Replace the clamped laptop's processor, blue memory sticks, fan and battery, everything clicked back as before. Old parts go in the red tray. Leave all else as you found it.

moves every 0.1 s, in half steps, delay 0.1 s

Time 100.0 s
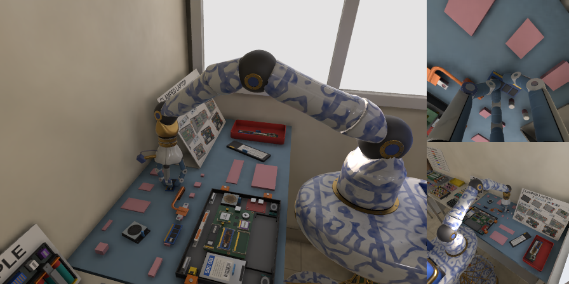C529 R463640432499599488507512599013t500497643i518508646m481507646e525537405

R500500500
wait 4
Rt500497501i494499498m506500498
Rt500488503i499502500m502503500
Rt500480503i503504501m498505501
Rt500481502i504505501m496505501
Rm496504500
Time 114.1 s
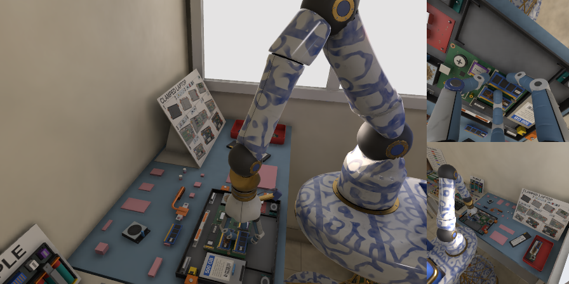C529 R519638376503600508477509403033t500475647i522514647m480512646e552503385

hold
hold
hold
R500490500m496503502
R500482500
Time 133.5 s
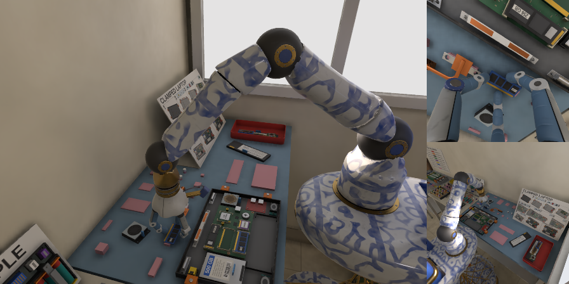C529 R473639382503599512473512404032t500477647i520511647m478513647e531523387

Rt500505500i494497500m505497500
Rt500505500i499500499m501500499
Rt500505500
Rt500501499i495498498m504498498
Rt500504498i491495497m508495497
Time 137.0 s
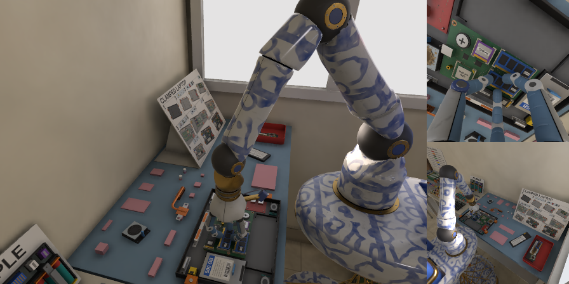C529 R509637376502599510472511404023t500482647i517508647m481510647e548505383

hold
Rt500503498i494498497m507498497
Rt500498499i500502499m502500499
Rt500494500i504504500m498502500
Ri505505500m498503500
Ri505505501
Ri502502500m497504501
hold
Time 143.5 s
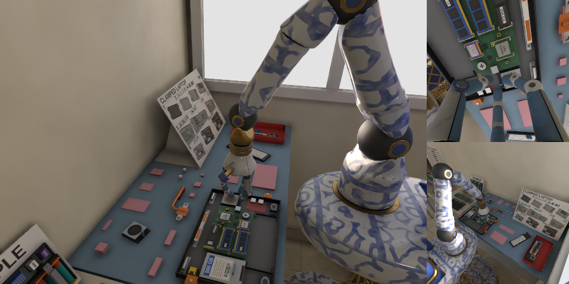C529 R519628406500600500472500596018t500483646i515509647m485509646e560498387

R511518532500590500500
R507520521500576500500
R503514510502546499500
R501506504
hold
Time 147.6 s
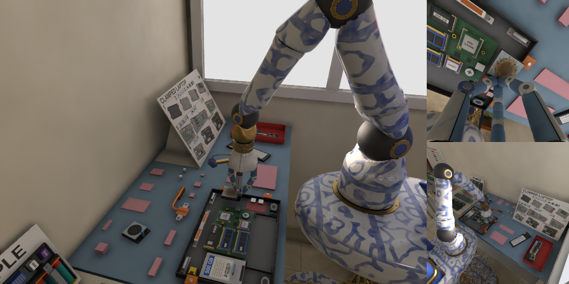C529 R521630411500600500526500597002t500490647i507505646m493504646e557499386

R507470521
R511446545
R521442579501498502500
R530454605
R534468620e508498538
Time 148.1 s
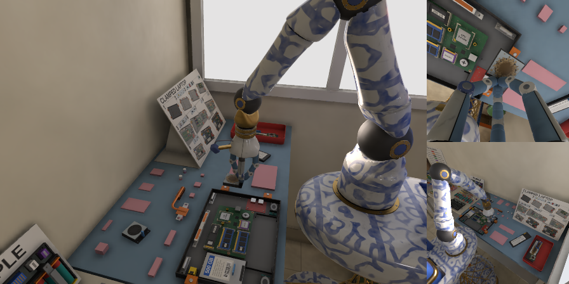C529 R523621421500600500526500597002t500489647i508504646m493504646e564495389

R535480624500498500500e492508540
R533488625501498502500e485512548
R533490625
R535494624
R535496624503498500500
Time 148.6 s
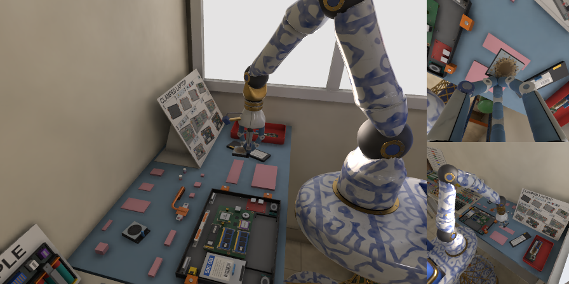C529 R533615456499600500525500597002t500489647i508504646m493504646e562498405

R535498624
R535500624
R534502623
R532504621503498500500
R533504618
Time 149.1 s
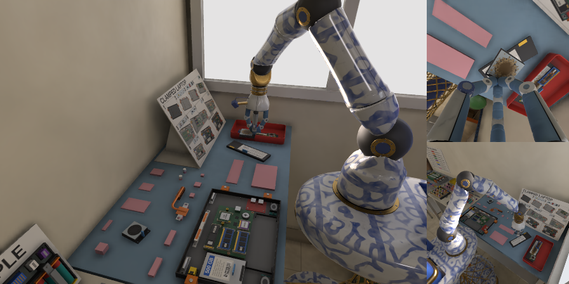C529 R541615486499600500524500597002t500489647i508504646m493504646e558506421

R532506614503498503500t500506497i495495497m504496497
R531510610
R529516608
R528522604
R526528598504498502500
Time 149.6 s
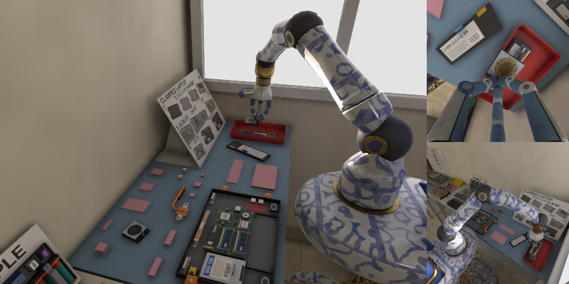C529 R551618519498600500522500598002t500490646i508504646m492504646e561525447

R521542579
R514550558
R504534530
R499512508
hold
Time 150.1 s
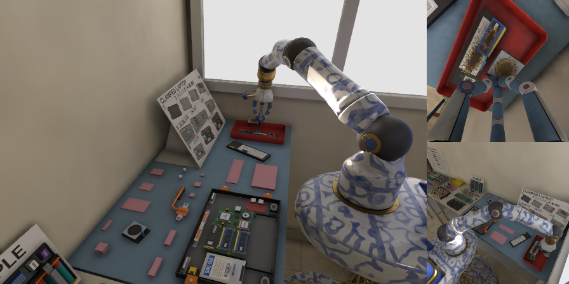C529 R555627535497600501521500598002t500490646i508504646m492504646e565538457

hold
hold
hold
R500526500497500500500
R500550503
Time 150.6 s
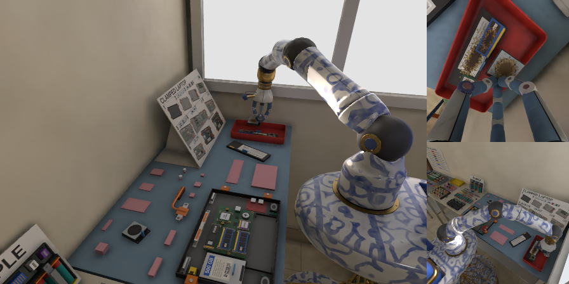C529 R555628535497600502521499598002t500490646i508504646m492504646e564538457

R500552503497500500500
R500536500
R499518498
R499506498
hold
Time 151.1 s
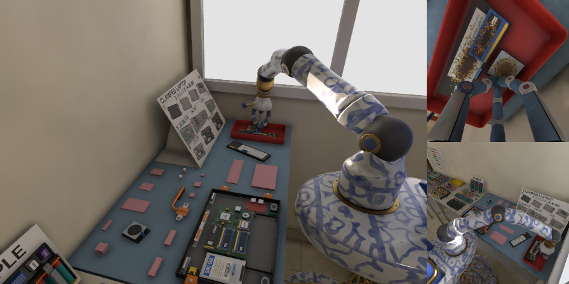C529 R555637535497600500521500598002t500490646i508504646m492504646e564544460

hold
Rt500503499i498498499m502498499
Rt500499500i500499500m501500500
Ri501500500m499500500
Rt500498500i502501500m498501500
Rt500498500i503501500
Rt500497500i503502501m497501500
Rt500493500i508504501m494503500
Rt500493500i509505502m495503500
Rt500497500i510505502m496503500
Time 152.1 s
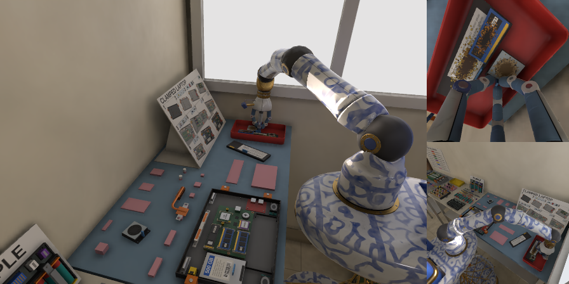C529 R555637535497600500521500598013t500483647i511506645m487507646e564544460

Ri509505502
Rt500501500
Rt500501500i506503502
hold
Ri504502503
hold
R500488500t500501500i499499501m501500500
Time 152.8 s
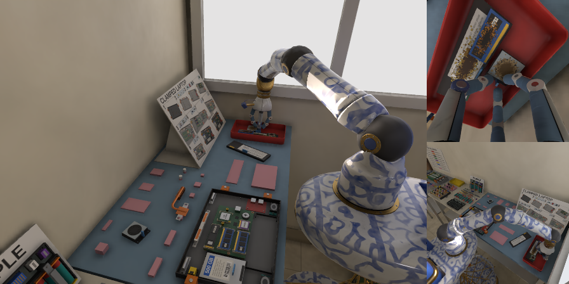C529 R555637535497600500521500598021t500482646i517510646m484509646e564544460

R500464500t500503499i498499499m504498499
R495438494t500506498i493496496m507496497
R488426482500502500500m507496497
R472434456500504500500t500498501i500500501m497501501
R452448426499506498500e461432437
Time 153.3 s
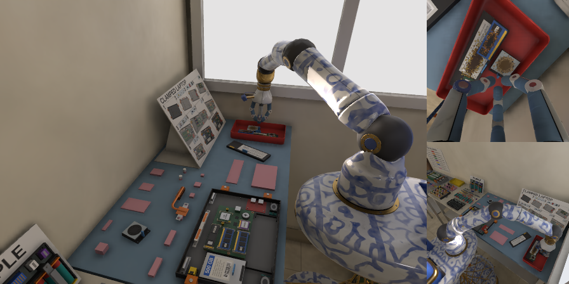C529 R553624532497600500522500597009t500487645i512507644m491506644e563534454

R436462403499506498500e454432422
R429476395499506498500
R431484394499506498500
R431486394
R429490392497504500500
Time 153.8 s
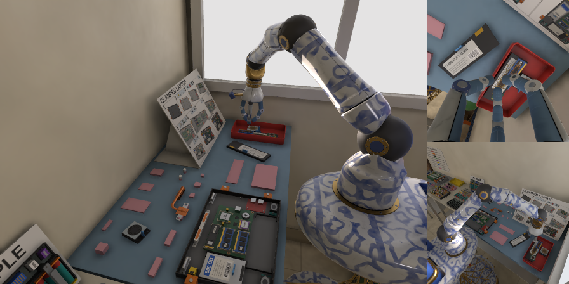C529 R536617506498600501527500596017t500483646i515508646m485508646e553517432

R429492392497506500500
R429494395497506500500
R429496395499506498500
R429498392
R429498392499504498500
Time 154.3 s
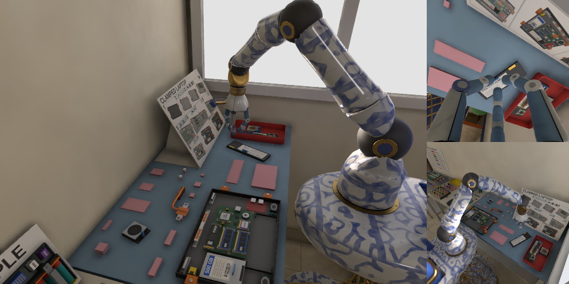C529 R517615478498600501532500595017t500483646i515508646m485508646e549510413

R431498394497506500500
R431498394497506500500
R429500395e482500437
R430500397500504500500
R430502397500506500500
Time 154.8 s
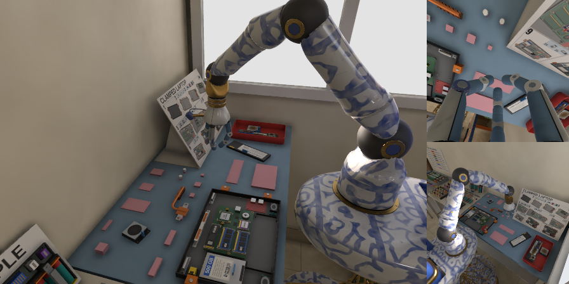C529 R498615450499600500536500593017t500483646i515508646m485508646e544509396

R433502397497506500500
R435504398497504500500
R434504401500504500500
R434506401500504500500
R437508402498506501500
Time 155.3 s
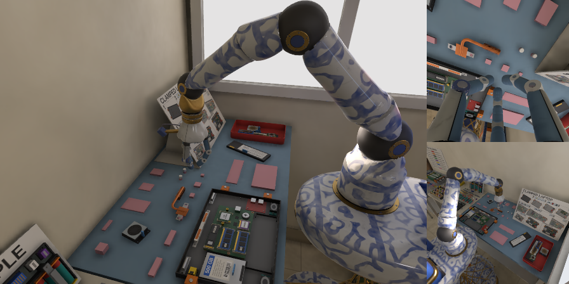C529 R481616423500600501540500592017t500483646i515508646m485508646e540513383

R438512406498506501500
R439512407500504500500
R439516410500504500500
R442520411498504501500
R444526416498504501500
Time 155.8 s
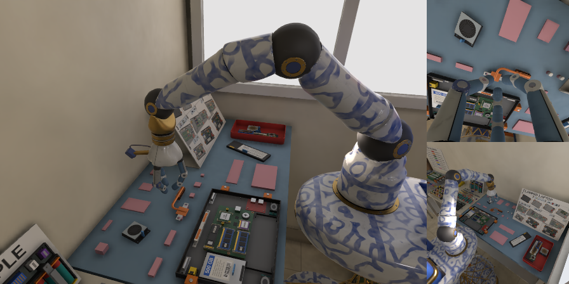C529 R464619398500600501545499590017t500483646i515508646m485508646e533523372

R447532420498506501500
R454544432500506500500
R467556447500504500500
R479550468498502501500
R491526486
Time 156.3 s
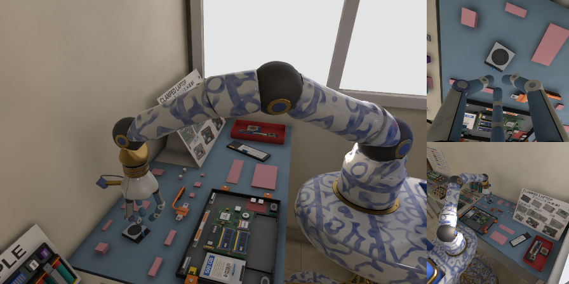C529 R453629380501600501548499588017t500483646i515508646m485508646e527536367

hold
hold
R500498503
hold
hold
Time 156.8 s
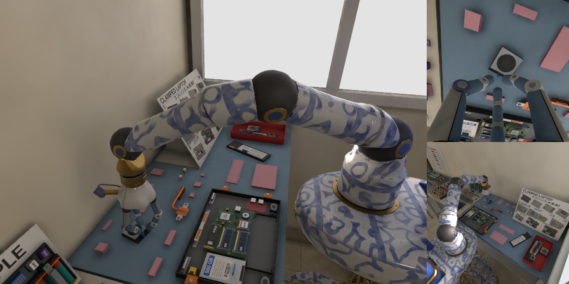C529 R452632379500600500548500588017t500483646i515508646m485508646e526538367

R500498503
hold
hold
hold
R498514501500502500500
R498528504
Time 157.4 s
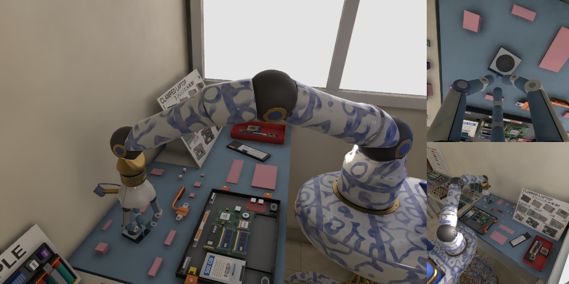C529 R451632379500600500548500587017t500483646i515508646m485508646e525539367

R498528504500502500500
R500520500
R499512498
R499504498
hold
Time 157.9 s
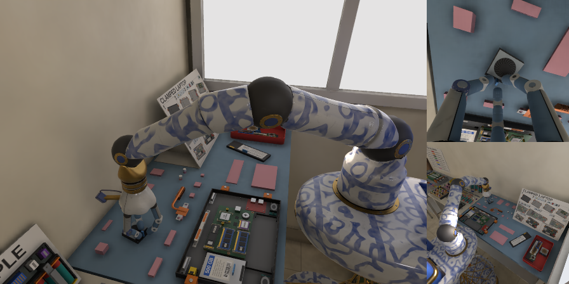C529 R451638380500600500550500587017t500484646i514508646m485508646e524541367

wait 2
Rt500502500i499499500m502499500
Rt500504500i497498500m504498500
Rt500504500
Rt500504500i497498500m504498500
Rt500504500i497498500m504498500
Rt500504500i497498500m504498500
Rt500504500i497498500m504498500
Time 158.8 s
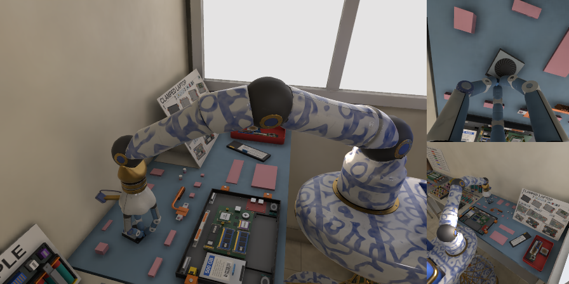C529 R451638379500600500550500587007t500489646i511506646m490506646e524541367

Rt500499500i496498500m500500499
R501502502t500503498i497498498m504497497
Rt500506497i494497496m508495495
hold
Rt500504498i496498498m506497497
Rt500504498i496497498m505496497
Rt500505498i495497497m506495497
hold
R500498500
R500490500
R500482500
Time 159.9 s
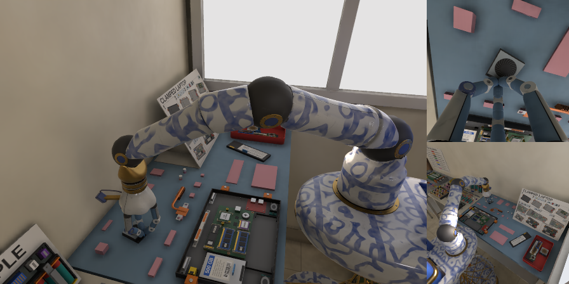C529 R451638380500600500550500587003t500491646i508505646m492505647e524541367

R500476500
R500478500
R500486500
hold
hold
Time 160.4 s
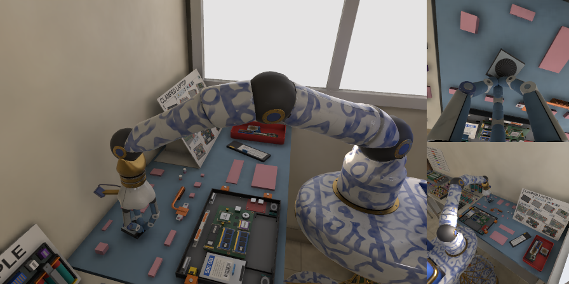C529 R451633379500600500550500587003t500491647i508505646m492505646e525539367

hold
Rt500505497i496496497
hold
hold
R502500499
hold
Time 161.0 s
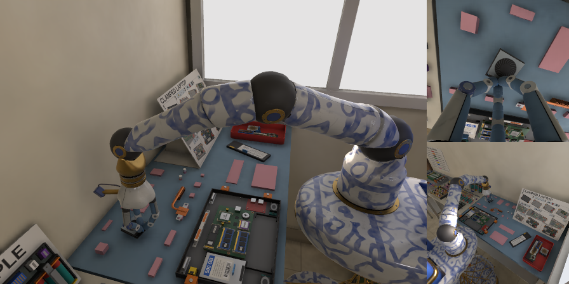C529 R451633379500600500550500587003t500491646i509505646m492505646e525539367

hold
hold
R519472510500496500500
R542448520500492500500m505495496
R575448534500492500500e550418495
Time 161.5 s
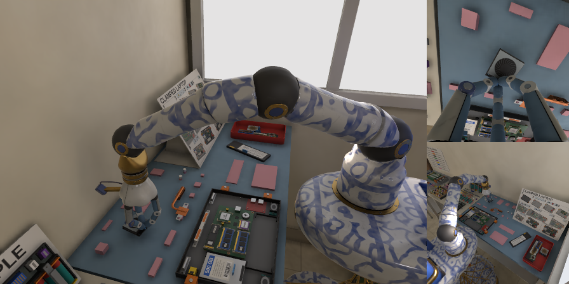C529 R455628381500600500547500588003t500491646i509504646m492505646e529532367

R601464547500490500500
R614478551500490500500
R618486556500490497500
R617496554500490497500m504495497
R617500554500490497500
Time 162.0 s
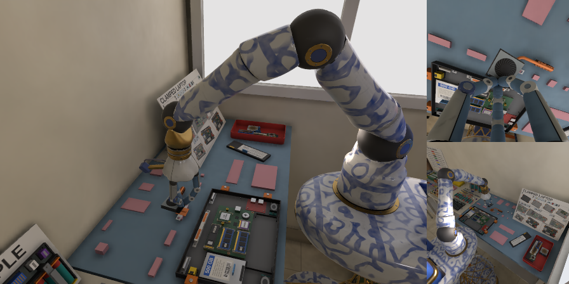C529 R484622395499600499539501592003t500491646i509504646m492505646e545510371

R616502552500490497500
R610506552500492497500
R606514550502492499500
R601520547502490499500
R580534538500490497500
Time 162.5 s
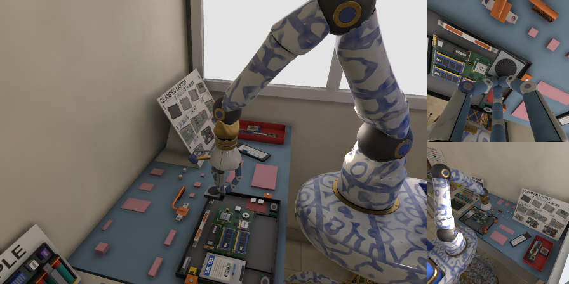C529 R513625408499600499531501595003t500491646i509504646m492504646e558499381

R558542527500492497500
R530530514
hold
R501500502
hold
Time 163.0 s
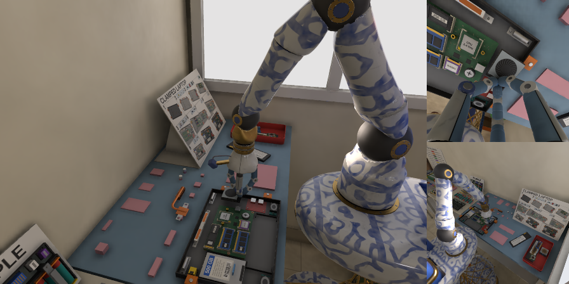C529 R521631411500600499527501596003t500491646i509504646m491504646e556500385

R498502501
R498516501498494504500
R498530501498490507500
R498530501
R500522500498498501500
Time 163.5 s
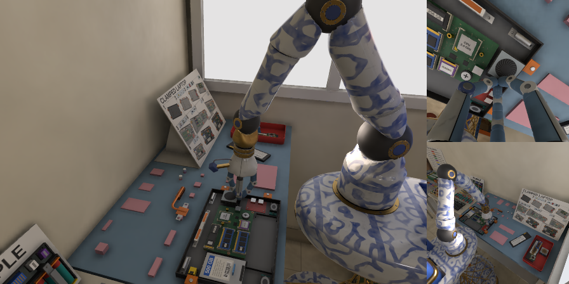C529 R520636412497600498523502597003t500490646i509504646m491504646e553502388

R502512499
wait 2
Rt500503499i498499499m502498499
Rt500499500i500499500m501500500
Ri501500500m499500500
Rt500498500i502501500m498501500
Rt500498500i502501500m498501500
Rt500497500i503502500m497501500
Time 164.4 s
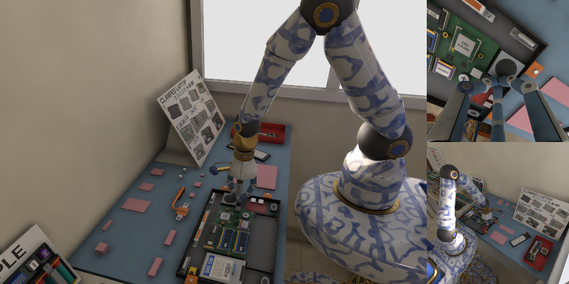C529 R520637412497600498523503597006t500489646i510505645m490505646e552503389

Rt500492501i506504501m495503500
Rt500492501i508505501
Ri508505501
Rt500499500i507504502
Rt500501500i505504502
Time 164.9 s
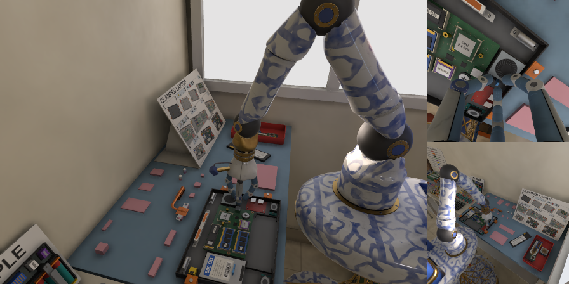C529 R520637411497600498523503597020t500481647i516509645m485508646e552503389

hold
Ri503503502m500501500
hold
Ri503502502
R500494500
R500480500i502502502
R500468500i499499501
R500464500i496498499
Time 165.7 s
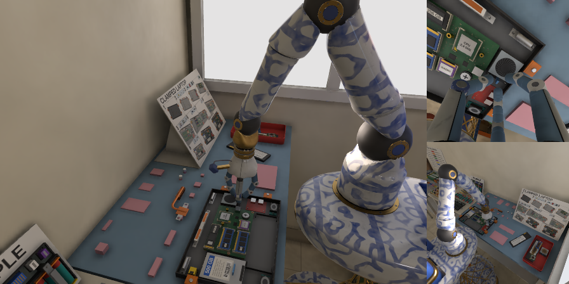C529 R520634411497600498523503597023t500482647i520512648m485509646e554502388

R498472501i496497499
hold
R500498500
hold
hold
Rt500497501i503502501m497501501
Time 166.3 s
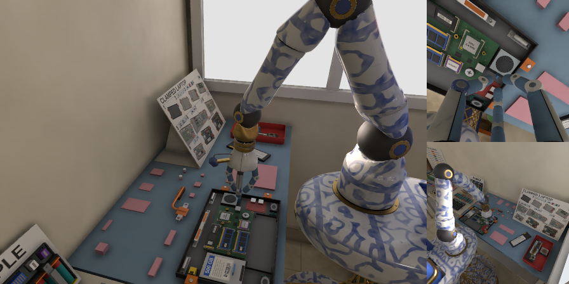C529 R520630412497600498523503597020t500482647i516509647m485509646e558499387

Rt500482505i516509505m484509505
Rt500462505i535521505m464520505
Rt500446499i546527499m453527500
Rt500457495i539523494m460523495
Rt500474494i524513494
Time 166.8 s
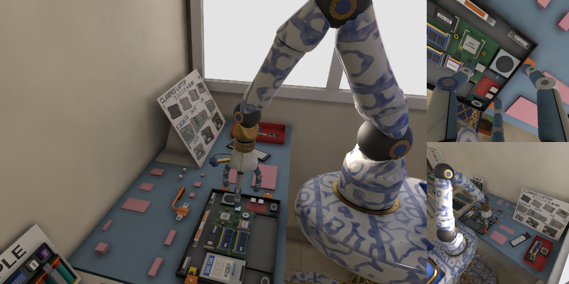C529 R520630412497600498523503597112t500434651i555532652m445532652e558499387

hold
Ri504502499
hold
hold
R497496500501494502500t500501500i499500500m501500500
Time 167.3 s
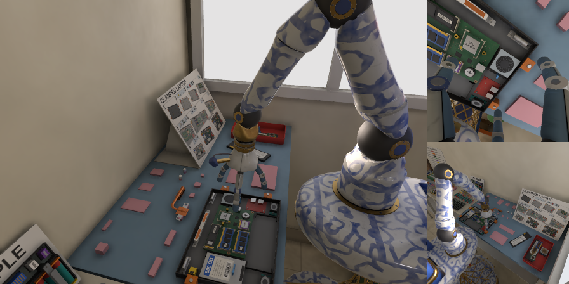C529 R520630412497600498523503597142t500418646i571541647m429541647e558499387

R481484495503470503500t500510500i494497500m505497500
R460470489503446503500t500513500i490494500m510494500
R435472484505430503500t500511500i491494500m510494500
R417482481507424505500t500508500i491495499m509495499
R410492478507424505500t500506500i491495499m509495499
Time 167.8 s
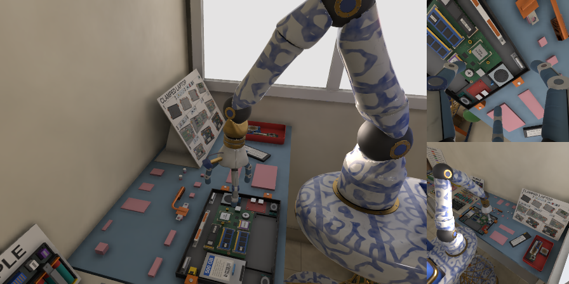C529 R507625408495600499475499597119t500432647i559534647m441534647e557499386

R410498478507426505500t500505500i490495500m510494500
R410502478508426504500t500505500i489494500m511494500
R411506480508424504500t500506500i489494500m511494500
R415516479508422504500t500508500i490494500m511494500
R425524481508422504500t500508500i490494497m511494496
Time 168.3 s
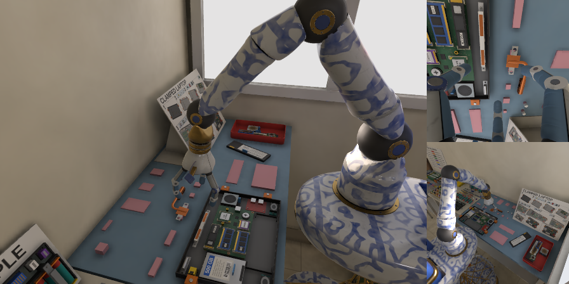C529 R486625403493600502422493563092t500441647i545526647m456526646e548506386

R450530487505440503500t500508500i490494493m510494492
R475528495504462502500t500508500i490494490m510494488
R492520499501482502500t500509500i489494489m509494490
R500512500t500511494i496498494m504497494
R500508500t500512490i497498497m503498498
